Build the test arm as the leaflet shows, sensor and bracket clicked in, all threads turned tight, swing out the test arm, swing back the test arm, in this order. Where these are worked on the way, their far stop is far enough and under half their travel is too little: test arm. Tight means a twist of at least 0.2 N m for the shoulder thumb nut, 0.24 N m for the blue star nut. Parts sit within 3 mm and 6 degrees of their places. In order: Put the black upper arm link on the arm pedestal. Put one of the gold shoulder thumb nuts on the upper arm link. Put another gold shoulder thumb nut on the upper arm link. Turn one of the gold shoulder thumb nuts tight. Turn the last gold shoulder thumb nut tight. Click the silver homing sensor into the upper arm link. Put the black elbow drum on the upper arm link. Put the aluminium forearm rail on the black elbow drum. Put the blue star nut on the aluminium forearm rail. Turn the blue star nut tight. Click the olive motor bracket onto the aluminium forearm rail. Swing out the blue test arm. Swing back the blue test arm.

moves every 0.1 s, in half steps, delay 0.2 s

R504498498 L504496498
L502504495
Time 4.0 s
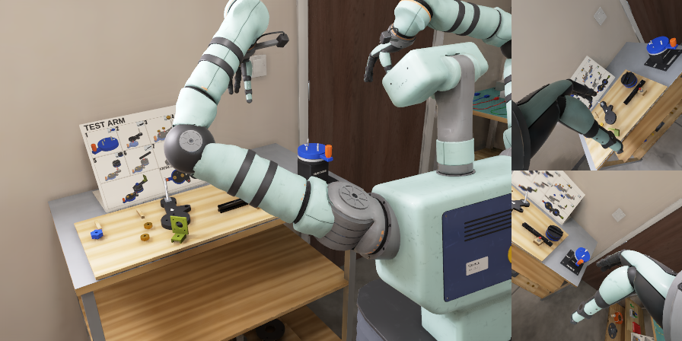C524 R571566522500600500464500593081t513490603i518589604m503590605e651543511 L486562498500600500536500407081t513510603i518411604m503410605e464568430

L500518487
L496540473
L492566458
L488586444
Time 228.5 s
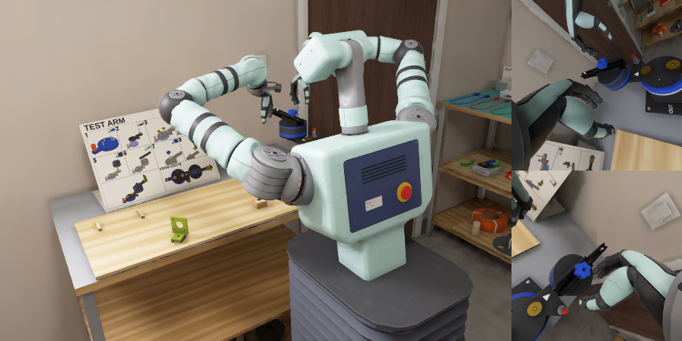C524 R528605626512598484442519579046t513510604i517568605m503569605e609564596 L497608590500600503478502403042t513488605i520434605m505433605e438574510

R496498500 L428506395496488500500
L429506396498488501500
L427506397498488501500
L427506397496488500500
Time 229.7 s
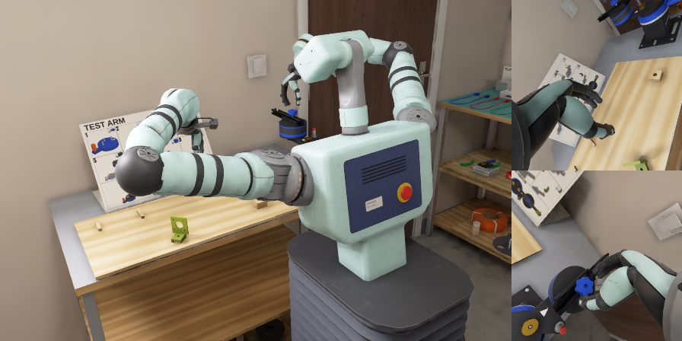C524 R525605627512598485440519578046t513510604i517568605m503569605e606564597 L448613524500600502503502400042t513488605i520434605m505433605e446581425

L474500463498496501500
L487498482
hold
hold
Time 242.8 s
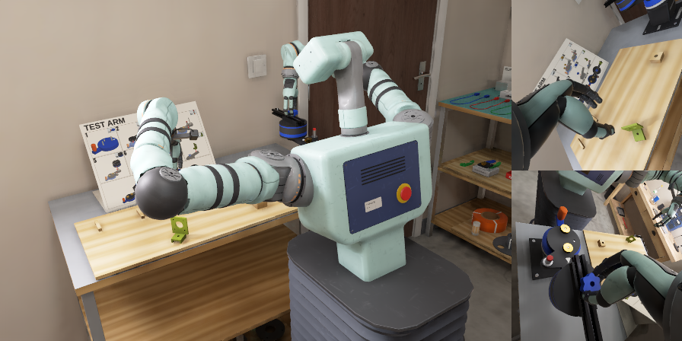C524 R525613628512598516444520420025t512520604i518557605m503557605e593582604 L439614513500600500508500400042t513488605i520434605m505433605e452584418

R504498500499610503500t504513496i500490497m500498499
R504498498499610503500t504512497i500491498
R504498498498612501500i499491498
R504498498499586503500t504513497i499490497
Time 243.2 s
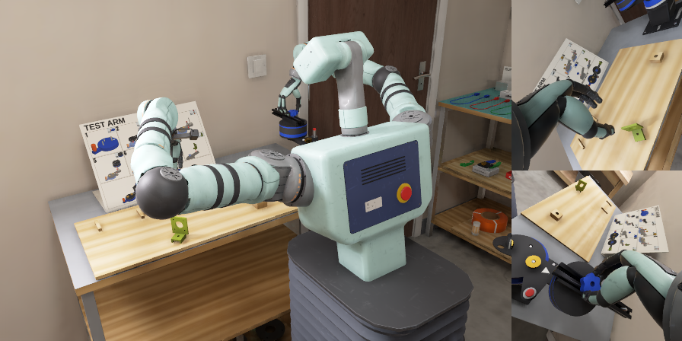C524 R525613628519598500402519499025t512520604i518557605m503557605e605585605 L439614513500600500508500400042t513488605i520434605m505433605e452584418

R501498497501540502500t505514497i499489497m501497499
hold
R500498496500502500500
hold
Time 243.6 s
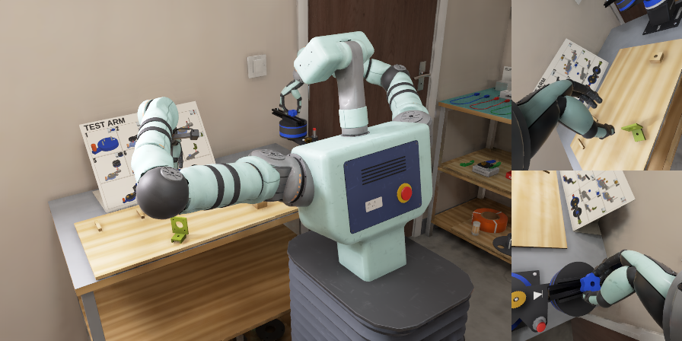C524 R525613628517598493409519536025t512520604i518557605m503557605e608584605 L440614513500600500508500400042t513488605i520434605m505433605e452584418

hold
Rt502507499i500495499m500499500
R502498495499498498500t500499500i500499500m500499500
R502498495499496498500i500501500m500501500
R502498495500486500500t500499500i500501500m500502500
R502496495500450500500t501498500i500502500m500503500
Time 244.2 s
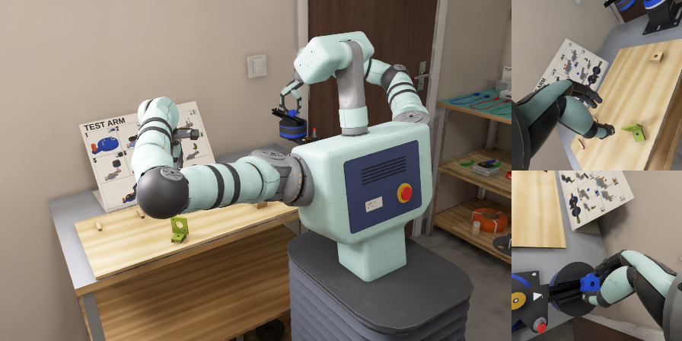C524 R525613628518598493408519535027t511518604i518558605m503558605e608584605 L439614513500600500508500400042t513488605i520434605m505433605e452584418

R502496495500412500500t501497500i500503500m500503500
R502496495500394500500t501494500i500508500m501507500
R505494496500392500500i500507499m500506500
R505496496500390500500t500496500
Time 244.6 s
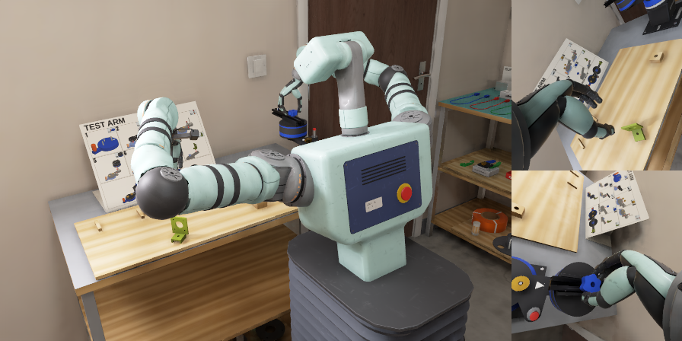C524 R525613628519598502402519490034t512516604i518562606m503562605e603584605 L439614512500600500508500400042t513488605i520434605m505433605e452584418

R503496497500390500500t500499500i500501500m500501500
R503496497502392499500
R505496496503392501500
R505496498502392499500i500499500
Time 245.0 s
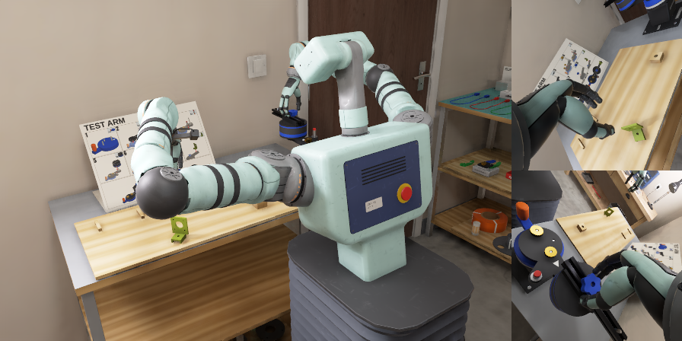C524 R525613628511598515441518421043t513512604i518568605m503567605e590580604 L439614513500600500508500400042t513488605i520434605m505433605e452584418

R505498498502390499500
R505496498502392499500
R506496499502392499500
R507496501504390498500
